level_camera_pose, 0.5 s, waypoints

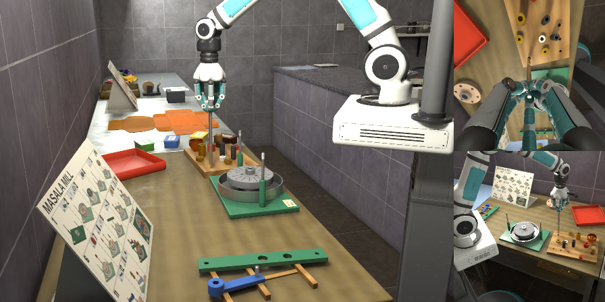R -58 288 1403, 0 100 0, 67 0 -74, 4, tips 0 -10 146, 9 -3 147, 5 8 147, -6 8 147, -10 -3 147. Base. Camera 1375, 0 30 95, 100 1 0
R485572601500600500567500426004t500500500i500500500m500500500r500500500l500500500 B500500500

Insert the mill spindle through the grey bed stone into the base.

R496555584500600500569500428042t500531475i458514457m476466458r526464456l541513457
